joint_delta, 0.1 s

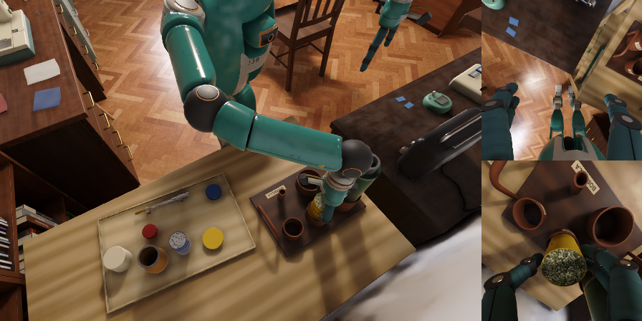R joints 88 61 -76 66 94 -81 -90, 593 -333 102, 1 1 -100, -42 91 0, 56, tips 0 -36 145, 12 36 147, -12 37 147. L joints 110 48 -68 89 -78 100 -23, 490 81 292, 0 -1 -100, 0 -100 1, 126, tips 0 75 145, 12 -74 147, -12 -74 147. Torso joints 458. Base. Camera 588 -661 742, -35 41 -84, 79 61 -3

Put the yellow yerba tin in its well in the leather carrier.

R500500500500500500500508t500495500i500504500m500504500 B500500500
